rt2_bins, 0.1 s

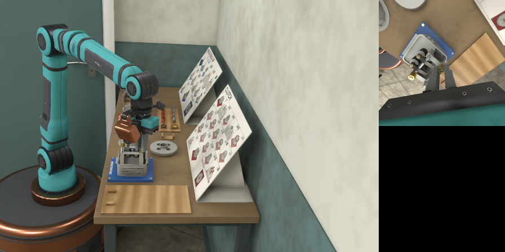R 406 -543 118, 0 -1 -100, 74 -67 0, 13. Camera 266 -1710 776, 23 87 -44, 97 -22 7

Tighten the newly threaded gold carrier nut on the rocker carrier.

0 128 128 128 128 128 87 255
